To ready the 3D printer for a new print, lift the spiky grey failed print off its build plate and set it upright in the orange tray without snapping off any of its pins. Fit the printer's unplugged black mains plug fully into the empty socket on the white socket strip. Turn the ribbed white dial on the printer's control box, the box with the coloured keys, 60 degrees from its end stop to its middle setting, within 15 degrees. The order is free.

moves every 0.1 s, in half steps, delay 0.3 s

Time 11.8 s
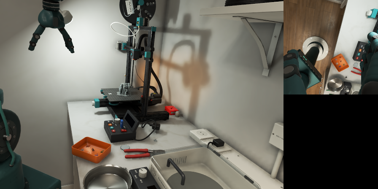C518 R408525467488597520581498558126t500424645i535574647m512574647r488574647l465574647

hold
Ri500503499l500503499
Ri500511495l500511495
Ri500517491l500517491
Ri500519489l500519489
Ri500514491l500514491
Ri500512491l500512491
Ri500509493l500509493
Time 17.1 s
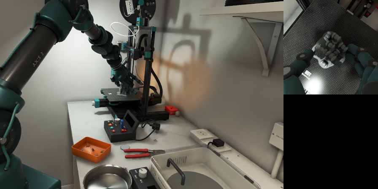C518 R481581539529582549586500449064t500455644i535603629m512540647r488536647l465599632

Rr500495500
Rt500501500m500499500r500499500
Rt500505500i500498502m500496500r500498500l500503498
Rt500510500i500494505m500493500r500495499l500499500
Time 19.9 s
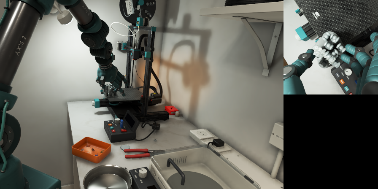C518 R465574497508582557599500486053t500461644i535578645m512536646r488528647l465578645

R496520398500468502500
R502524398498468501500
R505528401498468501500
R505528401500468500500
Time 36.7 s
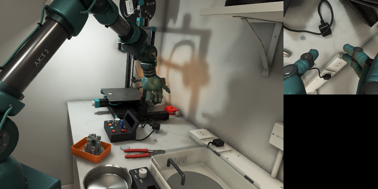C518 R527585483526595515529477593048t500466644i535598633m512532646r488532646l465603629

R518562500496478499500
R510558500498488500500
R502540500
R500522500
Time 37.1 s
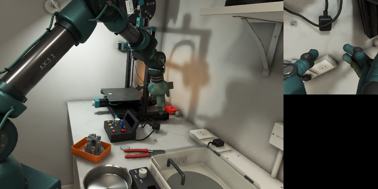C518 R533595483524596516506482598048t500466644i535598633m512532646r488532646l465603629

R500506500500500498500
hold
R500498500500500500500
R500500500
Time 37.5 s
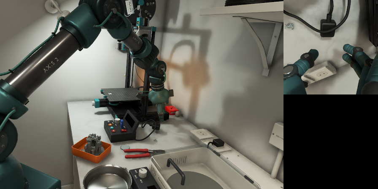C518 R533599483524596516505482598048t500466644i535598633m512532646r488532646l465603629

R500502500
R498514501
R498528501
R496540501
R493544502
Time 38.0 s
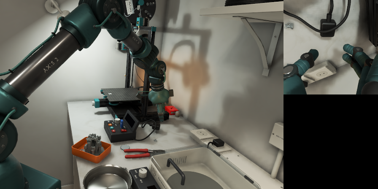C518 R533601484524596516505482598048t500466644i535598633m512532646r488532646l465603629

R489538503
R487530503t500501500m500499500r500499500
R487524503t500504500m500495500r500496500
R487520501
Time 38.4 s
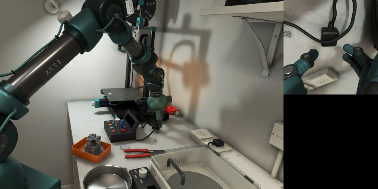C518 R531608484524596516505482598048t500466644i535598633m512532646r488532646l465603629

Rt500504500m500495500r500496500
Rt500504500m500495500r500496500
R500500500t500504500m500500501r500496500
Rt500504500m500501500r500496500
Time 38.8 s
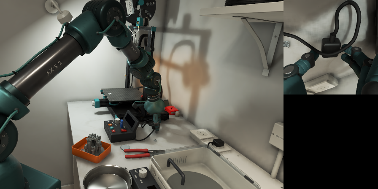C518 R529612484524596516505482598041t500469644i535598633m512528647r488528646l465603629

Rt500504500r500496500
Rt500504500m500500499r500496500
Rt500504500r500501500
Rt500504500
Rt500516495i500503497m500487497r500487496l500497503
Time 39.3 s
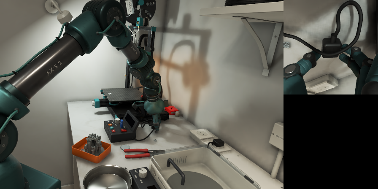C518 R529612484524596516505482598036t500472644i535598633m512529647r488524646l465603629

Rt500531486i500501500m500473491r500473490l500494505
Rt500542475i500497502m500462484r500463483l500494505
Ri500495504r500464483l500494505
Ri500494505l500494505
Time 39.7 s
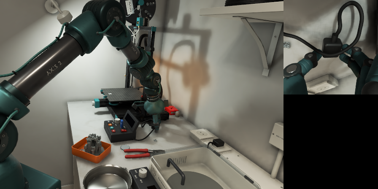C518 R529612484524596516505482598032t500475644i535597634m512527646r488524646l465602630

Ri500493505l500493505
R502498500i500495503l500493505
R509486498i500497502r500464483l500494504
R519474496500498502500i500496502l500494504
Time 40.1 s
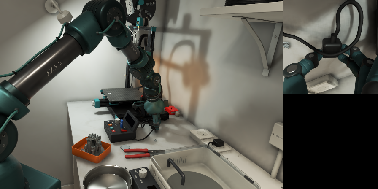C518 R529612484524596516505482598030t500476643i535593637m512525646r488522646l465595636

R530466493500496502500i500495503
R541466491500492500500
R552468488500484498500i500496502
R561472484500480498500
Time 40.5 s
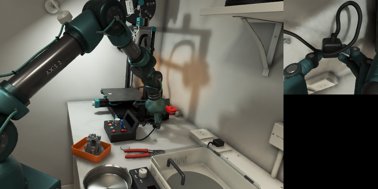C518 R532609484523596516505483598030t500476643i535587641m512525646r488522646l465587641

R567480485500476500500
R571486486498472500500i500498501
R574488485500470498500
R572488484500472498500
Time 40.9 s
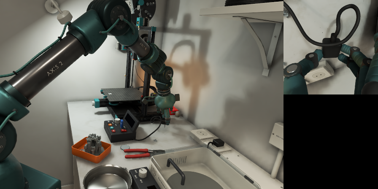C518 R546602481521596519490483598030t500476643i535582643m512525646r488522646l465585642

R568488483500474498500
R561490486500474498500
R548492489500480500500
R532496493500488500500
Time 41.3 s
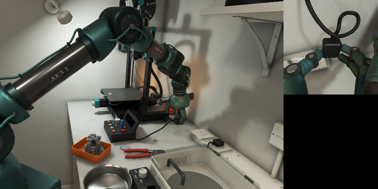C518 R561599478517596523469483594030t500476643i535581644m512525646r488522646l465585642

R515498497
R504498499
hold
hold
